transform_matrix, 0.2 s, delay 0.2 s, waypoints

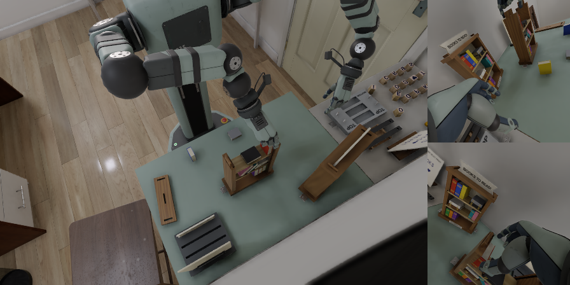R 495 67 252, 0 20 -98, 100 2 0, 38, tips 13 4 105, 12 74 105, 5 37 62, -8 34 55. L 439 364 142, -17 -25 -95, -82 57 -1, 38, tips 12 -4 105, 12 -73 105, 6 -36 62, -8 -34 55. Base. Camera 748 -182 891, -44 14 -89, 46 88 -9
right matrix: -0.018 1.000 -0.002 0.495 0.979 0.018 0.201 0.067 0.201 0.002 -0.980 0.252; gripper: 0.038; thumb: 0.013 0.004 0.105; index: 0.012 0.074 0.105; middle: 0.005 0.037 0.062; ring: -0.008 0.034 0.055
left matrix: -0.549 -0.819 -0.170 0.439 -0.779 0.574 -0.253 0.364 0.305 -0.006 -0.952 0.142; gripper: 0.038; thumb: 0.012 -0.004 0.105; index: 0.012 -0.073 0.105; middle: 0.006 -0.036 0.062; ring: -0.008 -0.034 0.055
base: 0.000 0.000 0.000

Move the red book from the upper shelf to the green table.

right matrix: -0.019 1.000 0.001 0.495 0.979 0.019 0.204 0.066 0.203 0.005 -0.979 0.247; ring: -0.008 0.035 0.054
left matrix: -0.539 -0.824 -0.174 0.439 -0.784 0.566 -0.255 0.363 0.309 -0.001 -0.951 0.142; thumb: 0.012 -0.005 0.105; index: 0.012 -0.074 0.105
base: 0.000 -0.001 0.000
